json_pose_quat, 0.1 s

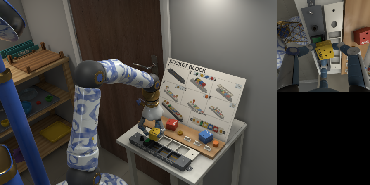R 442 150 90, -1 2 -100, 92 -39 -1, 49, tips 0 -32 146, 28 17 146, -28 16 146. Base. Camera -102 -731 934, 41 75 -52, 84 -53 -10
{"arm": {"position": [0.442, 0.150, 0.090], "rotation": [0.008, -0.834, -0.552, -0.002], "gripper": 0.049, "thumb": [0.000, -0.032, 0.146], "index": [0.028, 0.017, 0.146], "middle": [-0.028, 0.016, 0.146]}, "base": [0.000, 0.000, 0.000]}

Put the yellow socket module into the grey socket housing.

{"arm": {"position": [0.427, 0.135, 0.085], "rotation": [0.006, -0.864, -0.504, 0.003], "gripper": 0.034, "thumb": [0.000, -0.021, 0.143], "index": [0.016, 0.008, 0.142], "middle": [-0.016, 0.009, 0.141]}}
